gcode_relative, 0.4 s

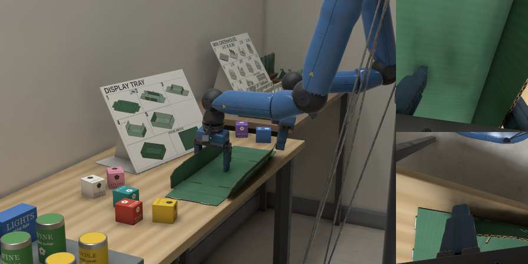R 300 -117 44, 15 3 -99, -34 94 -2, 0. L 484 68 21, 7 -18 -98, 99 -13 9, 90. Base. Camera -61 1821 653, 31 -91 -27, -95 -32 0

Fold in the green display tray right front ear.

T1 G91 G1 X51.8 Y36.3 Z-5.2 A1.2 B0.1 C-8.3 S0.0
T2 G91 G1 X0.0 Y0.0 Z0.0 A0.0 B0.0 C0.0 S89.9
